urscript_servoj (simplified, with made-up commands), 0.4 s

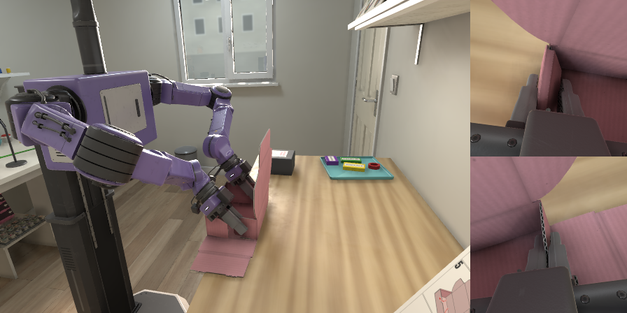R joints 85 28 59 116 -128 -97 148, 494 -92 855, 73 -12 -67, -16 -99 0, 7. L joints 77 43 72 119 -129 -83 118, 495 113 856, 62 -1 -79, -1 -100 1, 28. Torso joints 780. Base. Camera 658 -762 1305, -24 91 -33, 97 24 -5
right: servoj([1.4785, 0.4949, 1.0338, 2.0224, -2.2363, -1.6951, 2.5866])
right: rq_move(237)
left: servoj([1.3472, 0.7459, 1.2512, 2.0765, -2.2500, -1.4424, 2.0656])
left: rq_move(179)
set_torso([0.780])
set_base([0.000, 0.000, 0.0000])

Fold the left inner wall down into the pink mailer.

right: servoj([1.4706, 0.4908, 1.0270, 2.0127, -2.2503, -1.6902, 2.5929])
right: rq_move(255)
left: servoj([1.3535, 0.7630, 1.2456, 2.0803, -2.2515, -1.4332, 2.0515])
left: rq_move(254)
set_base([0.000, 0.000, -0.0001])
